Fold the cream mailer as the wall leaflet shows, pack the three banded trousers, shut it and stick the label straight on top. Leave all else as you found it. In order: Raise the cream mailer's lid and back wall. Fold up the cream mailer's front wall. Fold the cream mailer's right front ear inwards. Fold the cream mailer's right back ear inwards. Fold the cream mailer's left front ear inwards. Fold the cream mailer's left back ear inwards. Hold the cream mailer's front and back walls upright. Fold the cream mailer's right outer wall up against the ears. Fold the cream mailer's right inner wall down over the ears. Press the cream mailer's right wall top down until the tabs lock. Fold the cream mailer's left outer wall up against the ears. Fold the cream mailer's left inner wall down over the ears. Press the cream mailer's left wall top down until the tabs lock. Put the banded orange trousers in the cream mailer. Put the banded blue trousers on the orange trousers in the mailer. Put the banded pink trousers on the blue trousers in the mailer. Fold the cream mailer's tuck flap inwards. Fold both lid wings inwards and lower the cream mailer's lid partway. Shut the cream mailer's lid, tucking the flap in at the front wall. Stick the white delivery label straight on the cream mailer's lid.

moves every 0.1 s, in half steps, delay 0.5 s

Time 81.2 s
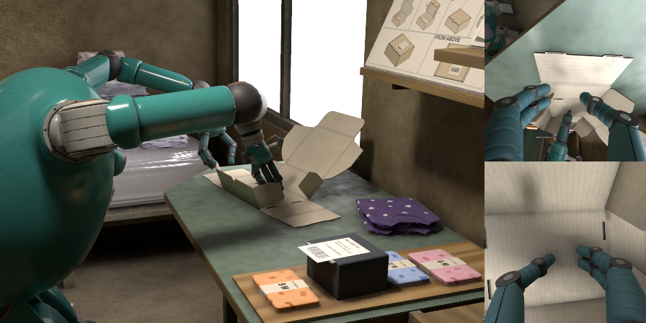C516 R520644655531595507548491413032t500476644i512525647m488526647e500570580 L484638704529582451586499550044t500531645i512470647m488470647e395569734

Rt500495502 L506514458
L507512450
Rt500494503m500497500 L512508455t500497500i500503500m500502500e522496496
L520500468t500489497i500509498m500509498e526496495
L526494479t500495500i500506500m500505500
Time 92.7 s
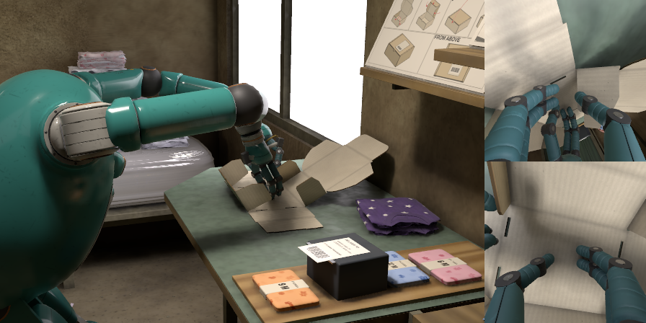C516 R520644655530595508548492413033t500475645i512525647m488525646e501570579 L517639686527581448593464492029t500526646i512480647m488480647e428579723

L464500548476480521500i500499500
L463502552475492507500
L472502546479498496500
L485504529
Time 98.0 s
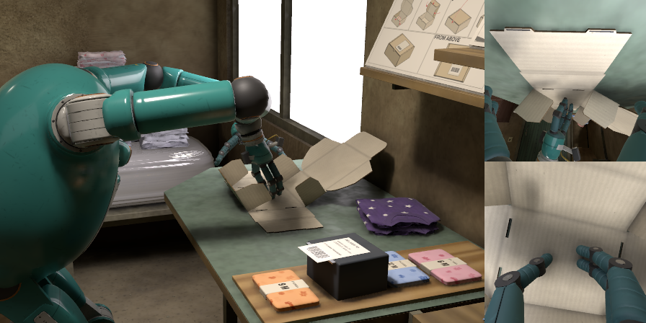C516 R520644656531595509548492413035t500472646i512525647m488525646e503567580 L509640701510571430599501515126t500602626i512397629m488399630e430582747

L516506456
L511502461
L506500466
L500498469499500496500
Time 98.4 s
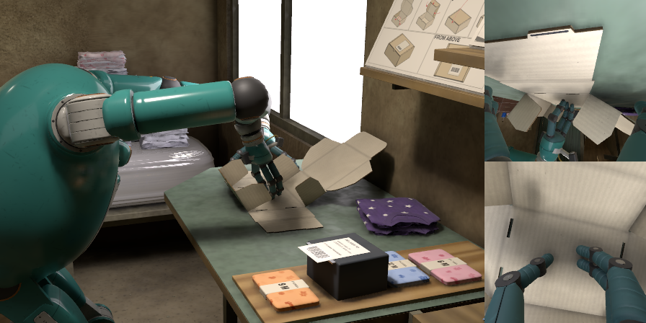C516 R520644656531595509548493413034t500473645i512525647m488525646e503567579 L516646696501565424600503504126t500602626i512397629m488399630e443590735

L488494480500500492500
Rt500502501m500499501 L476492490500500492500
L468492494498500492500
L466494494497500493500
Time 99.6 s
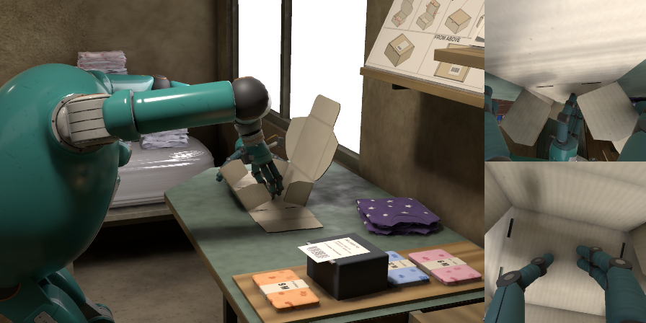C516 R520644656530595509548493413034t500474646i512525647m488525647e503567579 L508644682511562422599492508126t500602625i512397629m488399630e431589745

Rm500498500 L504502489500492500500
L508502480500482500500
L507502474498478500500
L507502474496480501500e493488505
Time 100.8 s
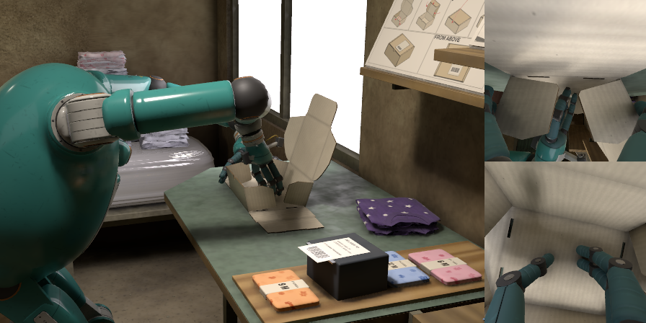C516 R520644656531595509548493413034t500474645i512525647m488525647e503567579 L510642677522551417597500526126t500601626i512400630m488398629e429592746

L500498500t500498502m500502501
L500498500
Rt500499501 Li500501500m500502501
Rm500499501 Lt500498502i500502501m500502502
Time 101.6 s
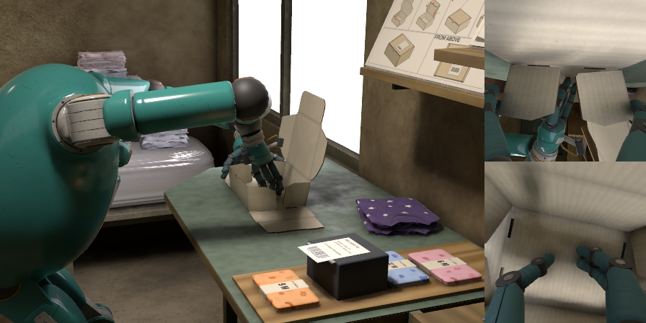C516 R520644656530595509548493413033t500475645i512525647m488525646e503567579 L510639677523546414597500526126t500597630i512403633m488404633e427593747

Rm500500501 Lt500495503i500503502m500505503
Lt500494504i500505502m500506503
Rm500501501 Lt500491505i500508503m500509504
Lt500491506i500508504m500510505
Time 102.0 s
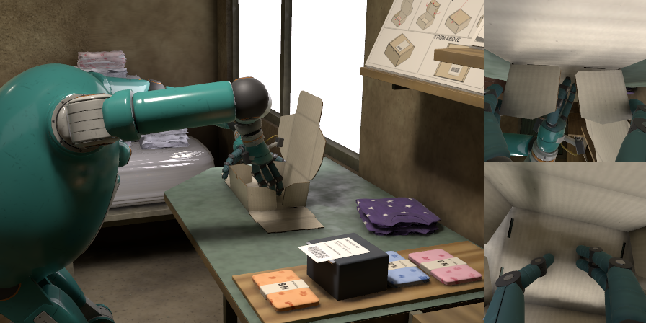C516 R520644656531595509548493413033t500474645i512525647m488524646e503567579 L510639677523546414597500526126t500595631i512407635m488406634e427593747

Lt500491505i500506503
Rt500498501 Lt500494504i500506503
Lt500495504i500508504m500505503
Rm500502501 Lt500496503i500509504
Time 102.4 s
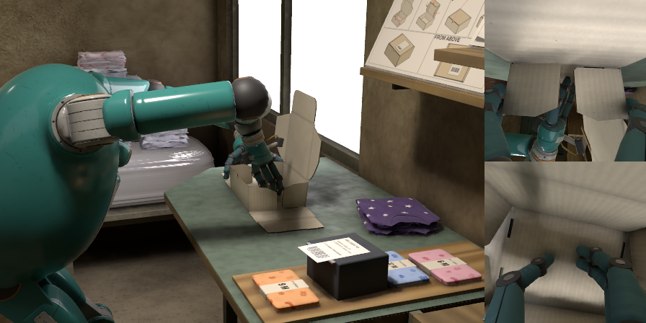C516 R520644656531595509548493413033t500474645i512525647m488524647e503567579 L510639677523546414597500526126t500590634i512413638m488411636e427593747

R501514494498502500500 Lt500495503i500510505m500506503
R498496478500516502500m500502500 Lt500494503i500512505m500506503
R495470462502530502500m500503500
R494432467508534498500m500501500 Li500513505
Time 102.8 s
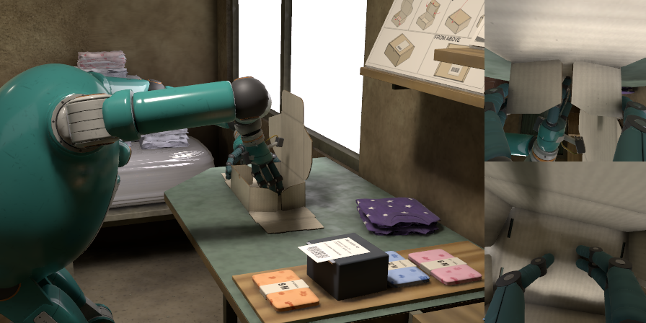C516 R520644656531595509548493413033t500474645i512525647m488524647e503567579 L510639677523546414597500526126t500586638i512417640m488416639e427593747

R490406481511528494500t500501499
R485402515514514479500m500499500 Li500513505m500503502
R481408548517502462500e485444525
R488414565516498456500e481450550
R505418570514498457500e480460557
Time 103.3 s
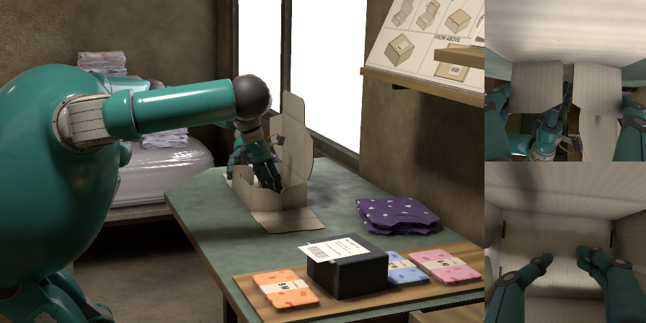C516 R520637650532595507532496405036t500473646i512525647m488526647e503563574 L511639677523546414597500525126t500586638i512419641m488417640e428593747

R534432569511500461500e482476556
R559444564510500468500e487490547 L500504502500500500500
R577466550506500478500e493502530
R584488535
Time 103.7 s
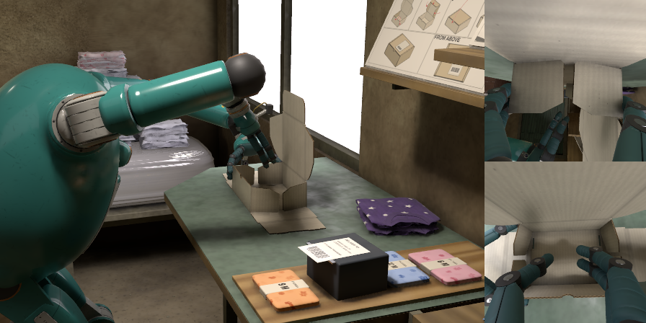C516 R517615658554583516527501404034t500474645i512525647m488525647e500551578 L511639677523546414597500525126t500587638i512419641m488417640e428593747

R582506525
R575514520
R562524517
R549528511i500501500 Li500512505m500501501
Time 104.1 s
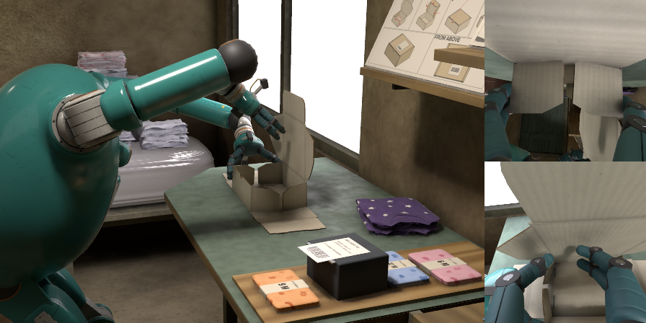C516 R528603672571567521527502404034t500474645i512525647m488525647e497548588 L511639677522545414597500525126t500587638i512419641m488417640e428593747

R514508489499498504500
R481484463498500511500
R459470437497500517500 L498502500
R453472415494500522500i500502501
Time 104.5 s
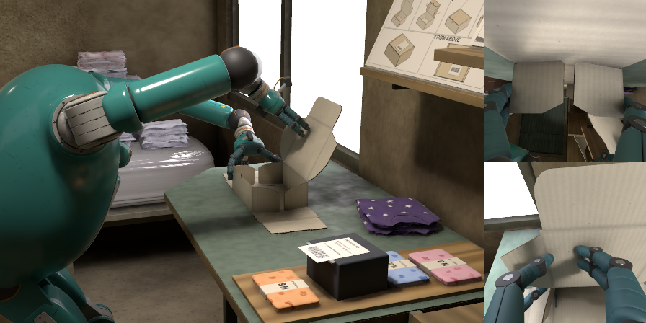C516 R546606677572567521527501404034t500474645i512524647m488525647e498554591 L511639677523545414597500526126t500588637i512420641m488418641e428593747

R462484399497498525500e501468400
R473502389499494527500
R482516385503492526500
R488524384507490527500i500499500
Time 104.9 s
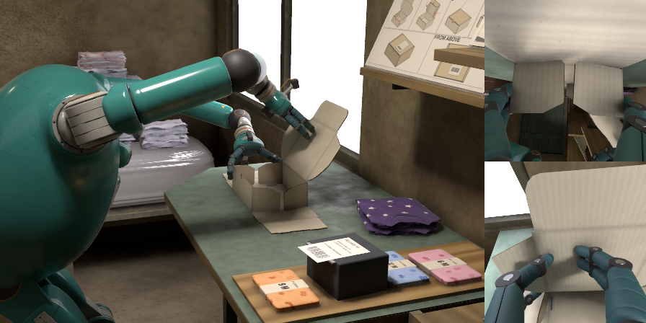C516 R542604669567572520527502404034t500474645i512524646m488525647e499551584 L511639677523545414597500526126t500587637i512420642m488417641e428593747

R492522383511490526500
R496524383514490528500 Li500512505m500501500
R496526385517490533500
R494526385521490537500e442520387
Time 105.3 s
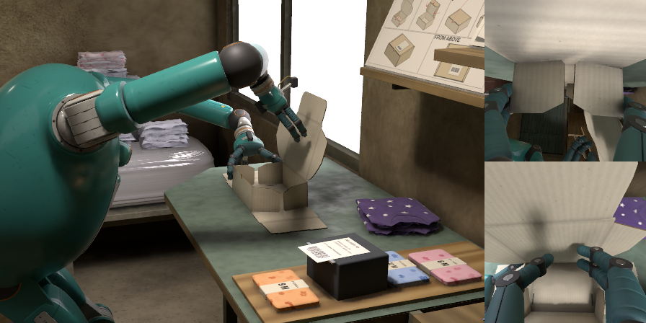C516 R536604646552582522530506405035t500474645i512526647m488525647e499548560 L511639677523545414597500526126t500587637i512420642m488417641e428593747

R497530387526488542500
R499538390531488547500
R507556411531490545500
R514572434526492540500
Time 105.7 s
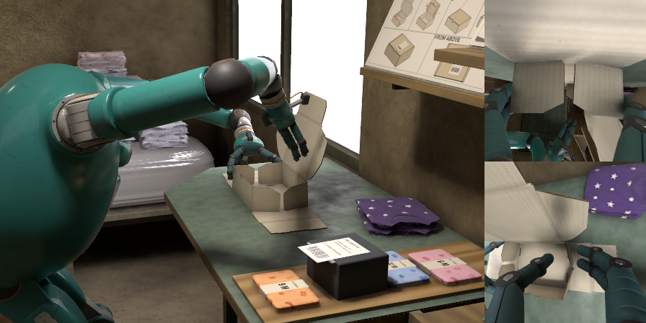C516 R534609621531589534534523409034t500474645i512525647m488525647e492554531 L511639677523545414597500526126t500587637i512420642m488417640e428593747

R515576460516496530500
R510566480510498520500
R505538493504500511500
R502514498
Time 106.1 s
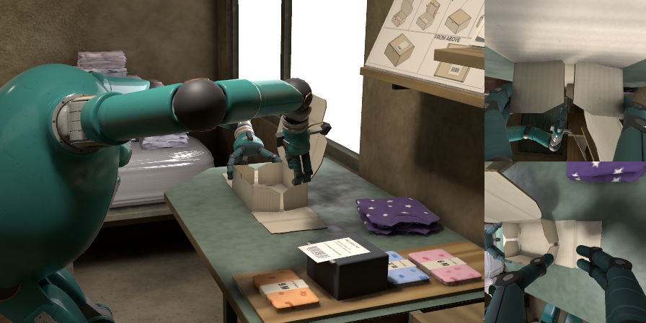C516 R533618598500584554528552419034t500474645i512525647m488525647e482560514 L511639677523546414597500526126t500587637i512420642m488417640e428593747

hold
hold
R503522506491498498500
R506544509483498495500e518502521
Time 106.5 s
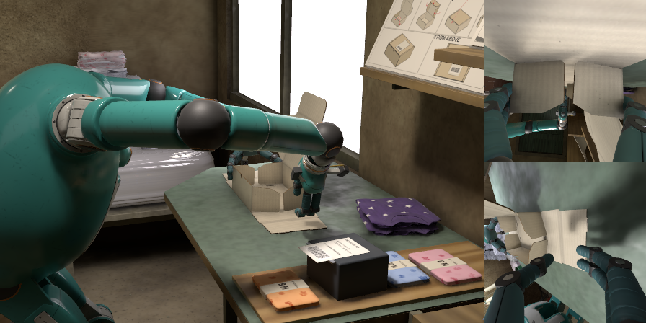C516 R535631592485577561520563425034t500474645i512525647m488525647e485568515 L511639677523546414597500526126t500587637i512420642m488417640e428593747

R504546509481498496500e519500523
R502534508485498497500
R499528506487500496500
R500520508489500496500
R495512517
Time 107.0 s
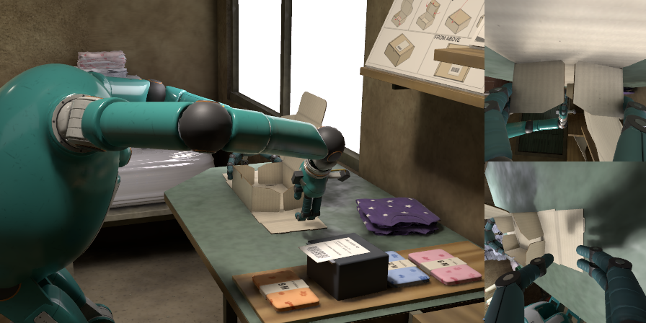C516 R536635593485580558521560422034t500474645i512525647m488525647e487568518 L511639677523546414597500526126t500587637i512420642m488417640e428593747

R492504524
R493500526
R494500523504500501500
R495500517515500505500i500499499
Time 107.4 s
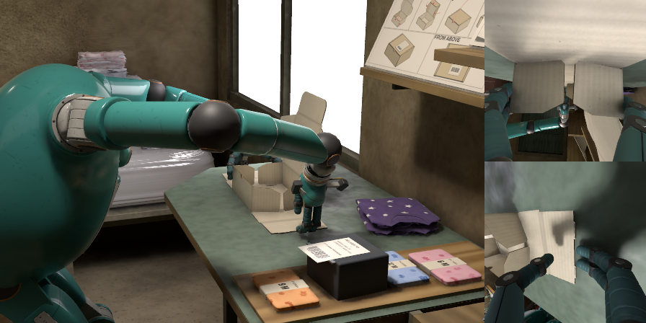C516 R536642594487587548523550416034t500474645i512525647m488525647e489569521 L511639677523546414597500525126t500587637i512420642m488417640e428593747

R496498509524500508500
R499498504528500509500i500495499m500495499
R499496504530498508500i500494499m500494499
R498490502528500507500i500493499m500492499
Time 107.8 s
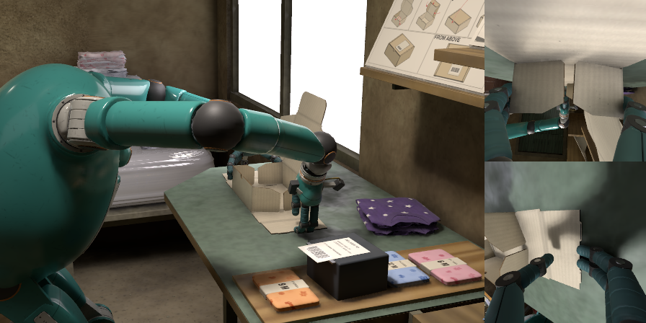C516 R535643598488587547523548416036t500474645i512527647m488527647e490569523 L511639677523546414597500526126t500587637i512420642m488417640e427593747

R499482504523500506500i500492499m500491499
R499478506517500505500i500491499m500490499
R498476511i500490498m500489498
R496476513i500490498
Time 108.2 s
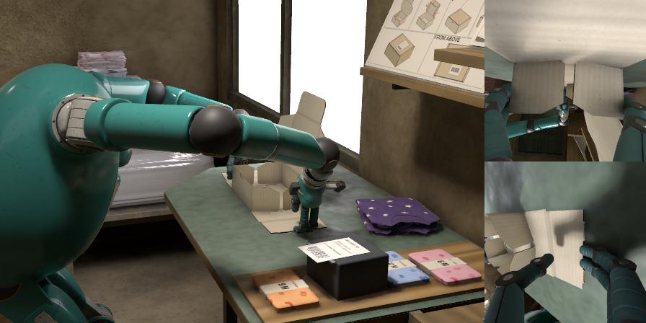C516 R535642598484579560520562424039t500474645i512530647m488530647e489573520 L510639678523546414597500526126t500587637i512420642m488417640e427593747

R495474517502498500500m500490498
R494476520498498498500i500493499
R494476522494500499500
R494478523494500499500i500497500m500496500
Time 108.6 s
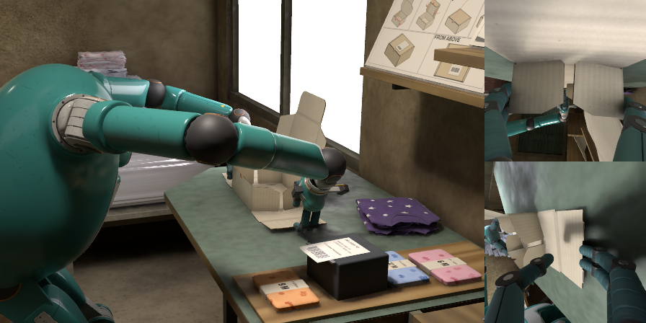C516 R535638597482570569518571432037t500474645i512528647m488528647e487574518 L510639678523546414597500526126t500587637i512420642m488417640e427593747

R492480524493500497500i500499500m500498500
R496482519491500498500i500504501m500504501e506480511
R495484517491500498500i500506501m500506501
R498490513
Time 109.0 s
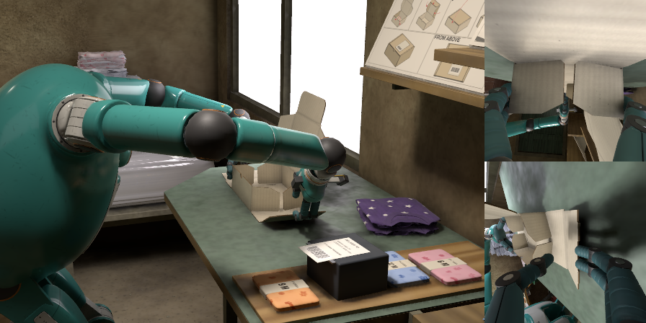C516 R534632600482572567519570431031t500474645i512521645m488521645e487571518 L510639678523546414597500526126t500587637i512420642m488417640e427593747

R499498504
hold
hold
hold
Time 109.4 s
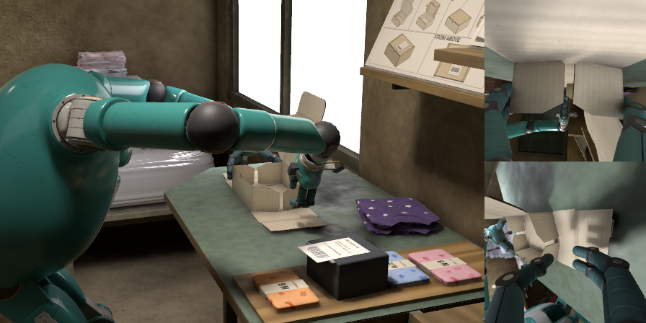C516 R533628604483576563520565427030t500474645i512521646m488520646e488567520 L511639677523546414597500525126t500587637i512420642m488417640e428593747

hold
R508510470494498499500
R516522444485498497500
R516542446478500494500
R511558463474500493500
R507554482477500494500
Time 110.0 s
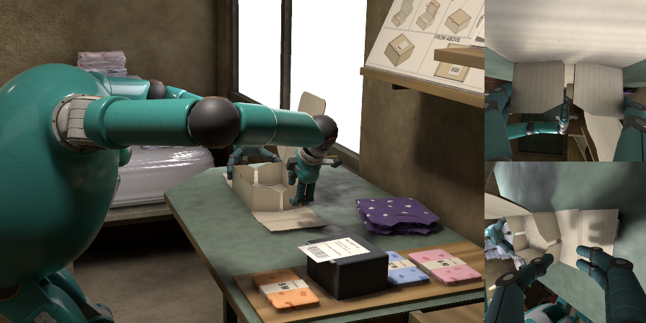C516 R533628605484577562520564426034t500474645i512525646m488524646e489567520 L511639677523546414597500525126t500587637i512420642m488417640e428593747

R501540496481500496500
R499530504487500496500
R498524511489500496500
R495514517496500499500
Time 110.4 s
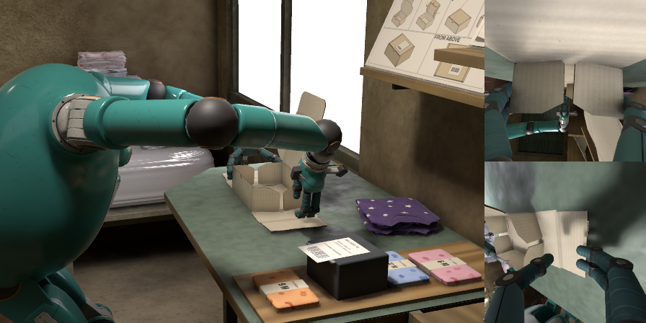C516 R536636595486586550523552418034t500474645i512525646m488524646e488568520 L511639677523546414597500525126t500587637i512420642m488417640e428593747

R494504523504500501500
R494502520513500504500i500501501m500501501
R495500515522500506500e497510493
R495500515530500508500e494512489
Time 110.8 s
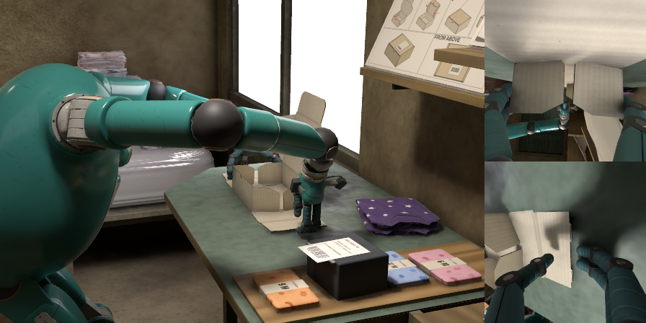C516 R536644595489591540524541412034t500474645i512524646m488524646e491569523 L511639677523546414597500525126t500587637i512420642m488417640e428593747

R496500513532500510500e493524487
R496500513532500510500e493530487
R496498511532500508500i500496500m500496500e496526491
R496494509528498509500i500495500
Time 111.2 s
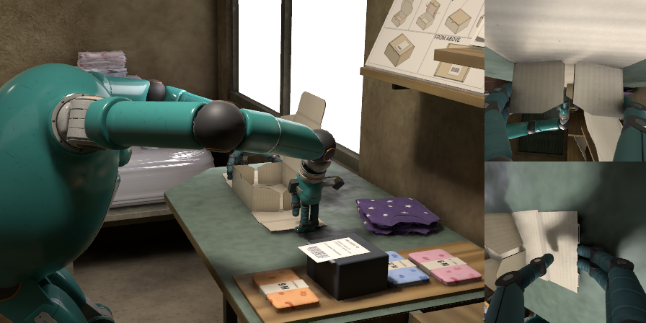C516 R535643598488588547524548416036t500474645i512527646m488526647e491570523 L510639677523546414597500526126t500587637i512420642m488417640e427593747

R496488509524498508500m500494499
R496480511i500492499m500493499
R497476515m500492499
R495474517i500491499m500492499
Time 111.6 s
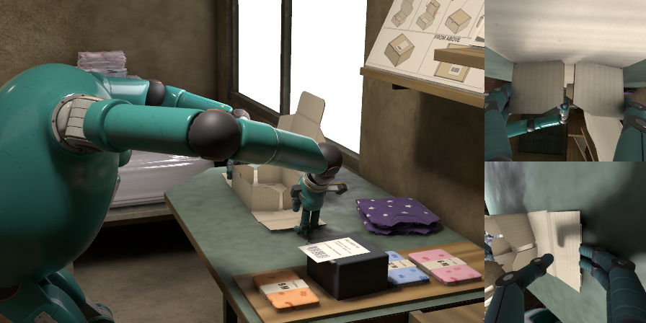C516 R535642598483575564520566428038t500474645i512529647m488529647e489574519 L510639678523546414597500526126t500587637i512419642m488417640e427593747

R495474517500500500500m500493499
R498474511493500497500
R496474513489500498500
R495476517489500498500i500499499m500499500
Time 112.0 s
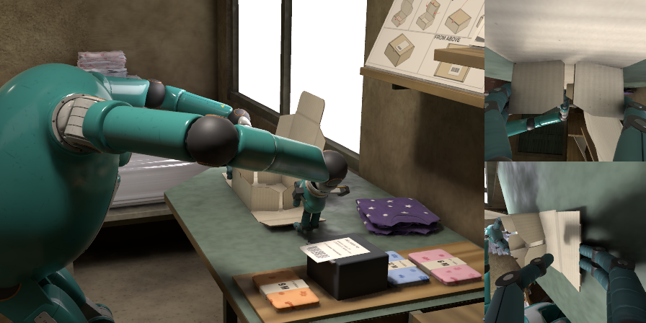C516 R535638599481569570518573434036t500474645i512527647m488527647e488574518 L510639678523546414597500526126t500587637i512419642m488417640e427593747

R495478517491500498500
R495482517491500498500i500500499m500500499
R495486515491500498500m500501500
R496492511i500501500
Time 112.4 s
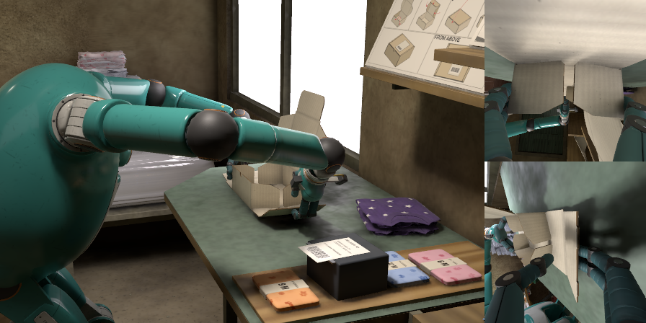C516 R534633602482572567519570431031t500474645i512522647m488522646e488571519 L511639677523546414597500526126t500588637i512419642m488416640e427593747

R499498506
hold
R500500502m500499500
R502498498
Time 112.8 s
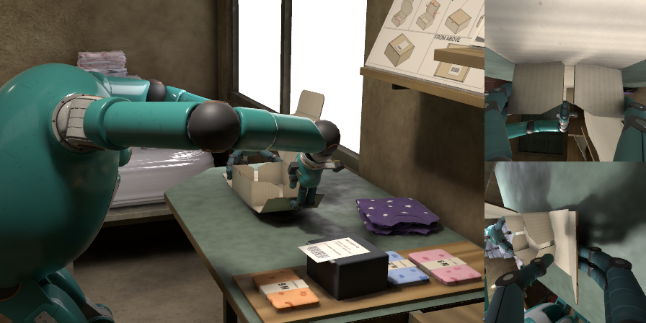C516 R533629605483577562520564426033t500474645i512524646m488524646e489568520 L510639677523546414597500526126t500588637i512419642m488416639e427593747

R504492481
R509490462i500498500
R513510451
R515536448
R511554463
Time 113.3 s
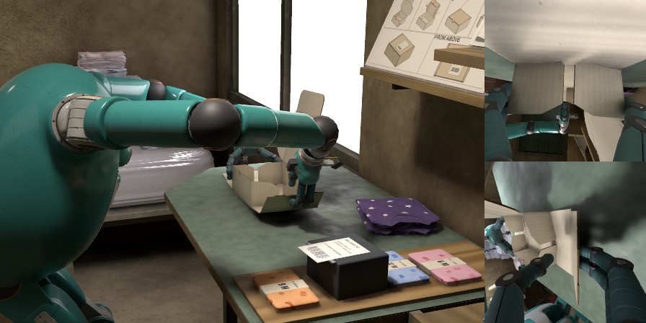C516 R533628605483577562520564426034t500474645i512525646m488525647e489568521 L510639677523545414597500525126t500588637i512419642m488416639e427593747

R505558483i500501500m500501500 Li500511504m500509504
R499552504 Li500510504
R494540522e510508512 Lm500508504
R489524539
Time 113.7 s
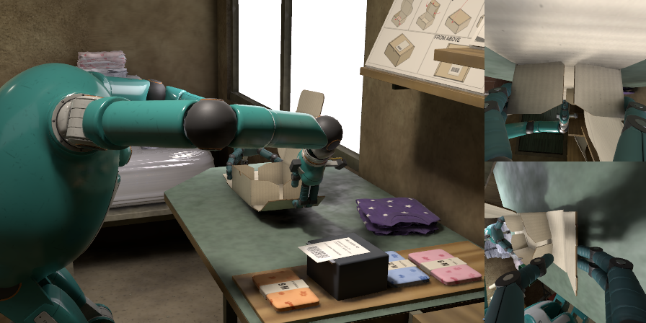C516 R535629597483577562520564426034t500474645i512524646m488525647e486569517 L511639677522545414597500525126t500588637i512419642m488416640e428593747

R487508549
R487502551 Lt500491505m500508504
R487500547
R488500541 Li500510504m500510504
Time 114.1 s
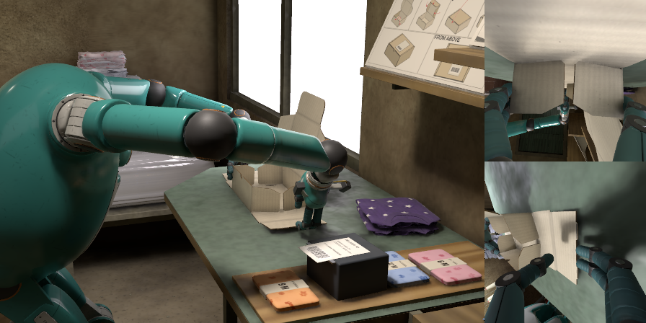C516 R536641595483577562520564426034t500474645i512525646m488525647e488573519 L510639677522546414597500525126t500588637i512420642m488419641e428593747

R490500534
R492498532m500499500 Lm500511505
R493496530
R493492528i500498500
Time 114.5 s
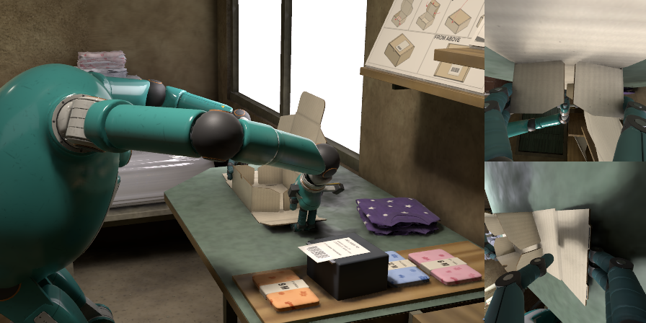C516 R533642605483577562521564426034t500474645i512525646m488525647e491573522 L510639677522546414597500525126t500588637i512420642m488419642e428593747

R493486526i500497500 Lm500512505
R492482524498500498500i500496500m500496499
R492478524493500495500i500495500m500495499
R496468519483500487500i500494499m500494499
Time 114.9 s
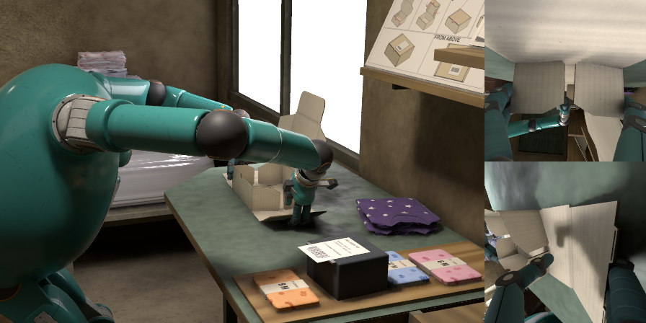C516 R531642612483577562520564426036t500474645i512527647m488527647e492574525 L510639677523546414597500525126t500588637i512420642m488420642e427593747

R497458517475502474500m500494499
R499460525475504466500i500495499
R501470535479504463500t500496500i500500499m500501499
R498480545481504463500t500494500i500502499m500504500e513456544 Lt500489506i500509503m500515506
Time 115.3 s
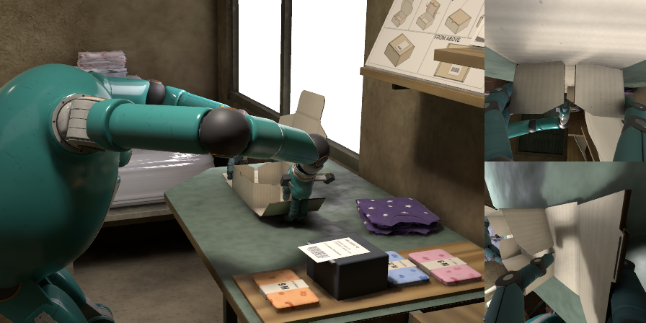C516 R530640616484578560521562424037t500474645i512528647m488528647e493571527 L510639678523545414597500525126t500589636i512420642m488419642e427593747

R496486554481506465500i500501499
R496486556486506472500t500487500i500508499m500512500
R496488554494504481500t500494500i500502499m500508500
R495488546506500489500t500487500i500510499m500515499 Lt500487507i500507503m500510504
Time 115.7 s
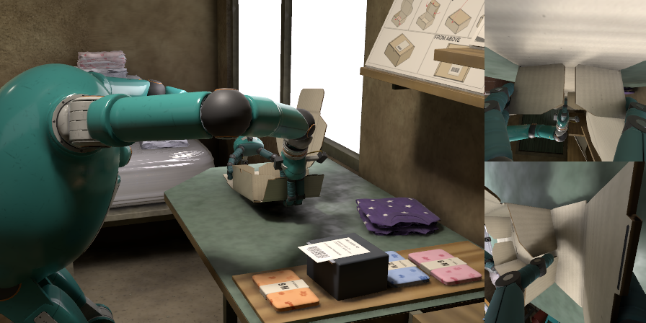C516 R530632620501588547530544415033t500474645i512526647m488524646e494562531 L510639678522545414597500525126t500591635i512420642m488418641e427593747

R495486536520494496500t500496500i500505499 Lm500509504
R496482519534486510500t500490500i500511499m500515499
R496478503547480520500t500485500i500517499m500520498
R500478492555478522500i500515499m500518498
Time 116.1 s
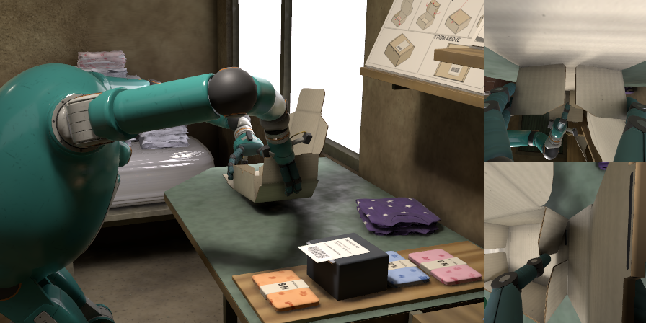C516 R530629631523590536534527410052t500465645i512535647m488533647e498556542 L511639677523545414597500526126t500592635i512422643m488421642e427593747

R505482485559480519500i500509500m500512499
R508488480556482518500t500496500i500501501
R508492478556482518500i500495502m500499501
R507496474558480517500i500492502m500491502
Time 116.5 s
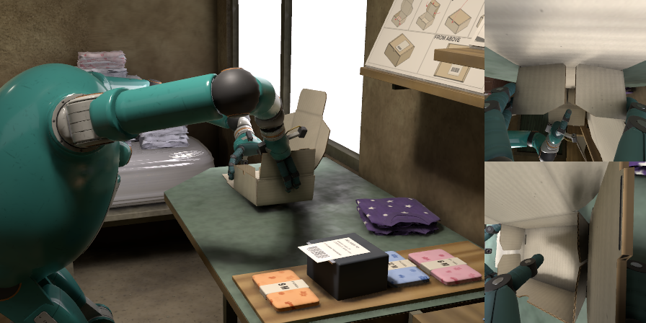C516 R528626637517583553539543419079t500455645i512552646m488552646e496560535 L511639677524545414596500526126t500591635i512422643m488421643e427593747

R507500472560480515500i500490502m500489502
R509502472560480513500i500489502m500489502e487604507
R509502472558482513500t500498500i500496502m500495502e492596522
R505506483540488509500t500506500i500499501m500499501e496568523
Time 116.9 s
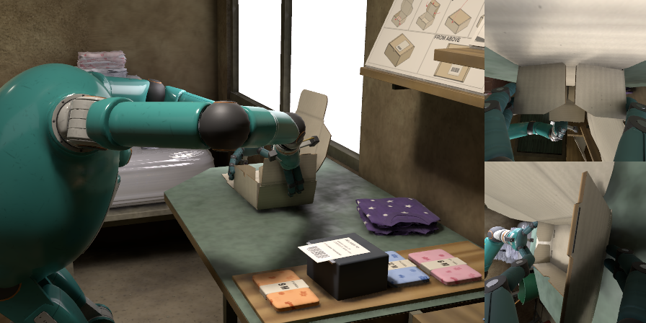C516 R528623634497556583539577449107t500444645i512568644m488568644e491578523 L511639677524546414596500526126t500590635i512422643m488422643e427593747

R501512496t500499501i500496501m500495501
R501510504t500504501i500491501m500490501
R501512506t500504501i500489501m500489501
R499514506t500511501i500488501m500487501
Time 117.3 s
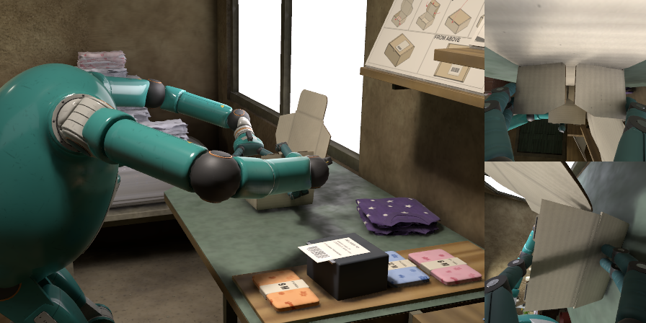C516 R530622627478511597532595497100t500442646i512559646m488559646e488600523 L511639677523546414596500526126t500590635i512422643m488422643e427593747

R497512507t500513501i500488501m500488501
R498510509496498499500t500514500i500488500m500487500
R496510511489500498500t500516499i500489499m500488499
R494510513479504496500t500518499i500490499m500489499
